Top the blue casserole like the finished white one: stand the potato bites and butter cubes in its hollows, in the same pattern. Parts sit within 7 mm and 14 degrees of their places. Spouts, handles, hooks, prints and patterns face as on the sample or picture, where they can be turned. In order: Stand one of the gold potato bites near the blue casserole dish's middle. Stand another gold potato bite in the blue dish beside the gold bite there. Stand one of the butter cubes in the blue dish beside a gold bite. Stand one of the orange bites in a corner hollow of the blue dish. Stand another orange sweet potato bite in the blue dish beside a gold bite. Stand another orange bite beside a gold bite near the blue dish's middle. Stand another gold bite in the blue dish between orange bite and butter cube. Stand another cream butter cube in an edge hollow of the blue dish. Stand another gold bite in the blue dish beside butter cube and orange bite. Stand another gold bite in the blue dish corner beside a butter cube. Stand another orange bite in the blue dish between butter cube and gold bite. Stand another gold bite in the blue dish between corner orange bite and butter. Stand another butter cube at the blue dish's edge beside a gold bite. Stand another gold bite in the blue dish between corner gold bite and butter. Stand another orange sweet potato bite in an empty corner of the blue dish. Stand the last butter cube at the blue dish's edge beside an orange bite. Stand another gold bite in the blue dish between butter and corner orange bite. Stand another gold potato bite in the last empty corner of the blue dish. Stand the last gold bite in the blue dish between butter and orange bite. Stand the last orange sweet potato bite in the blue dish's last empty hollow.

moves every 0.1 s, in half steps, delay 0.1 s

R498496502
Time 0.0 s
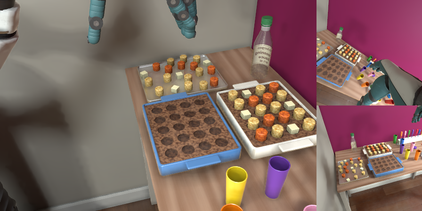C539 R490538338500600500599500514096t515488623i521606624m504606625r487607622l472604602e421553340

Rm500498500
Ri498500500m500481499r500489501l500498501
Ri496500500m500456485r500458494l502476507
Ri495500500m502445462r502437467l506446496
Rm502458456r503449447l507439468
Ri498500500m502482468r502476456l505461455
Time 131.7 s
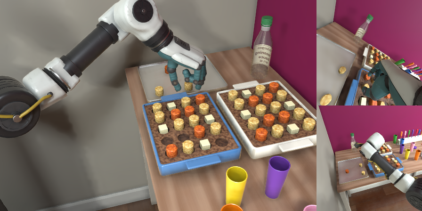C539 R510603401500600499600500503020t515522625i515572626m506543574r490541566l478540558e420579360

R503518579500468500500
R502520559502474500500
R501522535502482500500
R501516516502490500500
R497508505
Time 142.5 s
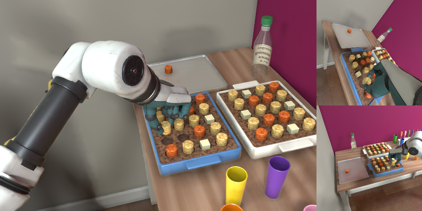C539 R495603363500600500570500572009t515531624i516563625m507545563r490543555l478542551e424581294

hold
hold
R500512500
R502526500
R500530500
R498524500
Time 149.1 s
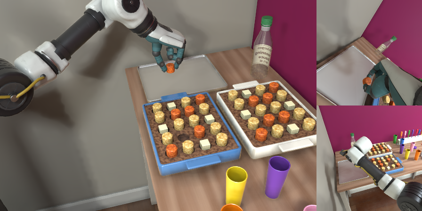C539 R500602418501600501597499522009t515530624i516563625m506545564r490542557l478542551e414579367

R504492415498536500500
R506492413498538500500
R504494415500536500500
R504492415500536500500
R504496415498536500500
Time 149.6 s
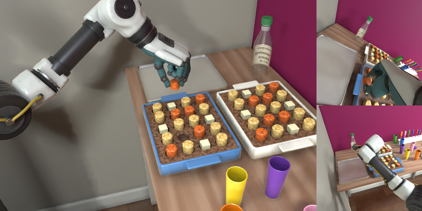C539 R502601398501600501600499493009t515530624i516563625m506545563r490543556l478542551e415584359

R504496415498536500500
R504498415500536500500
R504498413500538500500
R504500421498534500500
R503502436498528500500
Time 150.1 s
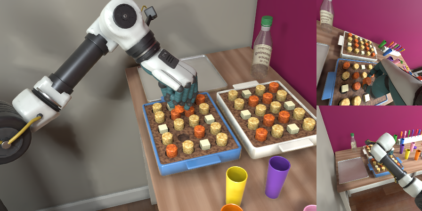C539 R503601376501600501592500461009t515530624i516563625m506545563r490543556l478542551e418587347

R501504455500520500500
R500506471500514500500
R499506486
R499502496498502500500
hold
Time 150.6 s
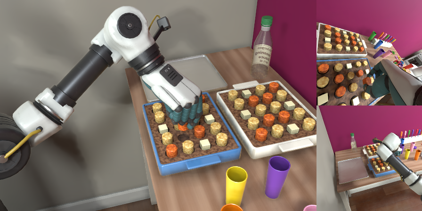C539 R504604365500600500584500446009t515530624i516563625m506545563r490543556l478542551e420588341

hold
hold
R496512499
R496526499t502510497i500491497
R496532499
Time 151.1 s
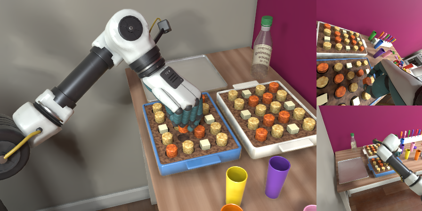C539 R504607365500600500584500446009t515530624i516563625m506545563r490543556l478542551e419589340

R496522501
R496516501
R498508500
R498502500
hold
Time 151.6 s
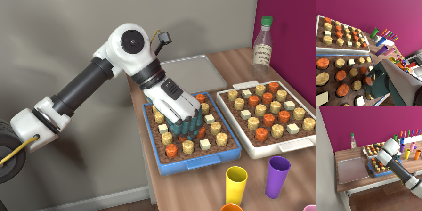C539 R504611365500600500584500446009t516531624i515563625m506545563r490543556l478542551e417590339

hold
R498496500500502502500t501507498i501493498
Rt500502499i500498499
R498494500t500499500i500501500
R498490500t500497500i500503500
R498476500t500497500i500503500
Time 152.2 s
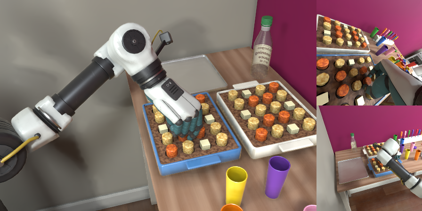C539 R504611365499600500584501445011t516529624i515565625m506545563r490543556l478542551e418589340

R498462500
R497446505t500498500i500502500m500499504r500498502l500499501
R498434511t500493500i500507500m500499506r500498506l500500503
R499430523t500481501i500518501m500500506r500500505l500499504
R499436535t500472501i500529501m500500506r500500503l501497504
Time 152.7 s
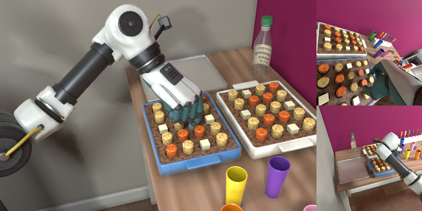C539 R504601366500600500584500445016t515525624i515569625m506544566r490541558l478541552e421587342

R500446547t500469499i500531498m500500505r500500502l501498505
R500454555m500500504
R499464562t500488498r500500502
R500470566r500500502l500500501
R500478567m500500501l500500501
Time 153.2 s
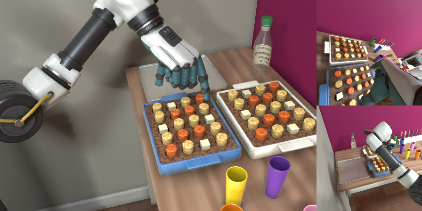C539 R505589378499600500584501445070t515489623i515605624m506544573r490541563l479539559e424579356

R501482569r500500502
R499486570
R499486570r500499501
R499490562
R499494553
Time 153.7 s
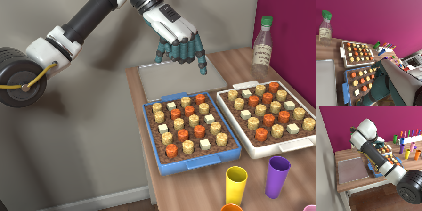C539 R505585396499600500584501445072t515488623i515605623m506544574r490541565l478539560e423569369

R499496541
R499494533
R499496523
R497496515
R497496507
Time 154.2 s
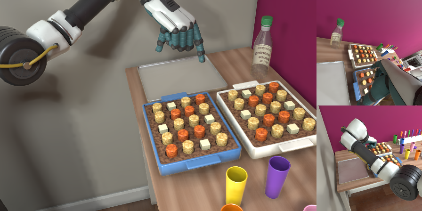C539 R506585407499600500584500445072t515488623i515605623m506544574r490540566l478539560e423562376

hold
hold
hold
hold
hold
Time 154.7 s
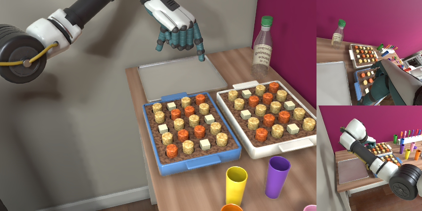C539 R506584407499600500584501445072t515488623i515605623m506544574r490540566l478539560e423562376

hold
hold
hold
hold
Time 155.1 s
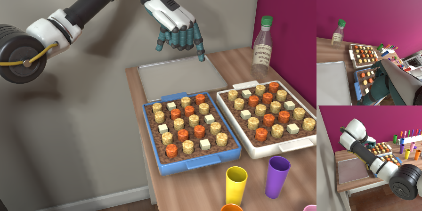C539 R506584407499600500584501445072t515488623i515605623m506544574r490540566l478539560e423562376

hold
hold
hold
hold
hold
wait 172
done
